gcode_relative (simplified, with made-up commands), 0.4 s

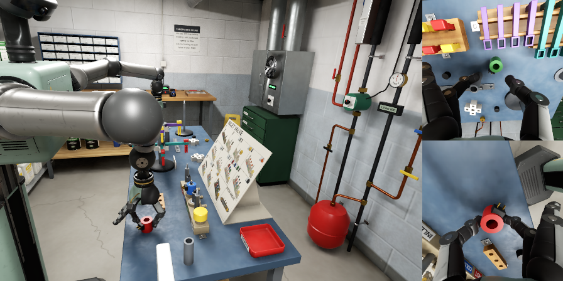R 374 -163 28, 1 0 -100, -93 37 -1, 30, tips 0 -26 144, 23 95 135, 0 22 146, -23 99 133. L 463 698 118, 0 -1 -100, 17 99 -1, 47, tips 0 33 145, 23 -102 129, 0 -32 147, -23 -102 129. Base. Camera 387 -840 564, 26 90 -35, 96 -26 5

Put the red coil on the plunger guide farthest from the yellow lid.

T1 G91 G1 X17.9 Y19.6 Z28.9 A0.3 B-0.3 C-2.4 S15.1
T1 M100 (thumb) 0.0 -6.4 3.4
T1 M100 (index) 0.0 -5.3 3.8
T1 M100 (middle) 0.0 10.2 6.5
T1 M100 (ring) 0.0 -7.5 4.1
T2 G91 G1 X0.0 Y0.0 Z0.0 A0.0 B0.0 C0.0 S47.1
